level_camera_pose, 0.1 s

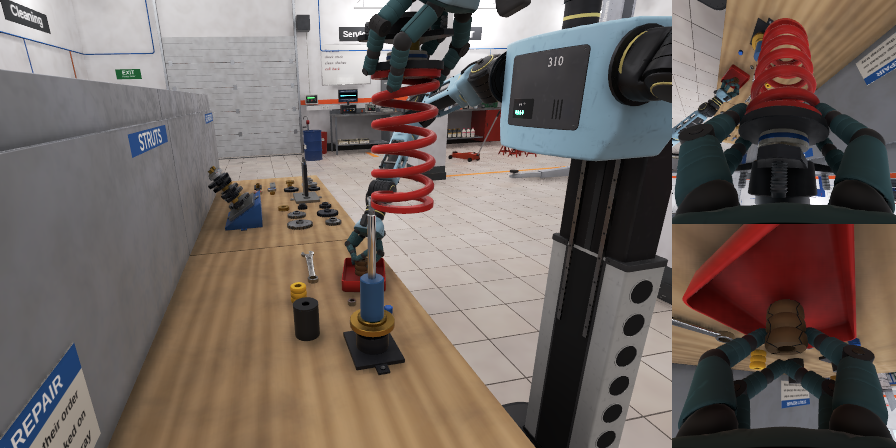R 51 443 1000, -36 78 -51, 82 0 -58, 33, tips 18 -23 130, 19 27 131, -19 5 125, -19 -5 125. L 86 -27 502, -35 85 40, -75 1 -66, 66, tips 20 38 130, 19 -44 131, -19 -43 131, -19 43 131. Base. Camera 1264, -1 31 95, 100 3 0
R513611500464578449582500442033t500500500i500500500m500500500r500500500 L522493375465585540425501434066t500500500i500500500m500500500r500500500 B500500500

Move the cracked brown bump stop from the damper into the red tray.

R513614500464579449582500442018t500538479i501445459m500469474r500531474 L522492375465585540425500434051t499463489i500561473m500560474r500440474
